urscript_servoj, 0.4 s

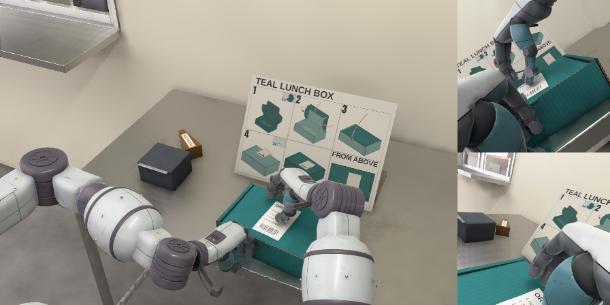R joints 69 58 -9 100 94 -68 -8, 764 -374 108, 10 44 -89, 83 46 32, 45, tips 18 28 153, 30 93 154, 6 93 155. L joints 120 -1 -93 111 22 -96 95, 623 -330 45, 40 -12 -91, -88 23 -42, 20, tips 22 -37 153, 30 -78 155, 6 -77 154. Torso joints 273. Base. Camera -169 -669 1023, 73 33 -61, 38 -93 -5
servoj([1.2074, 1.0088, -0.1627, 1.7409, 1.6465, -1.1843, -0.1361]) # right
rq_move(159) # right
set_thumb([0.018, 0.028, 0.153]) # right
set_index([0.030, 0.093, 0.154]) # right
set_middle([0.006, 0.093, 0.155]) # right
servoj([2.1008, -0.0237, -1.6249, 1.9375, 0.3793, -1.6792, 1.6520]) # left
rq_move(212) # left
set_thumb([0.022, -0.037, 0.153]) # left
set_index([0.030, -0.078, 0.155]) # left
set_middle([0.006, -0.077, 0.154]) # left
set_torso([0.273])
set_base([0.000, 0.000, 0.0000])

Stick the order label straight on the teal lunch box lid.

servoj([1.0742, 1.0633, -0.0795, 1.8496, 1.6764, -1.1435, -0.0990]) # right
rq_move(131) # right
set_thumb([0.022, 0.014, 0.154]) # right
servoj([2.1006, -0.0242, -1.6242, 1.9346, 0.3813, -1.6774, 1.6502]) # left
set_thumb([0.022, -0.038, 0.153]) # left
set_middle([0.006, -0.079, 0.154]) # left
set_base([0.000, 0.000, -0.0001])
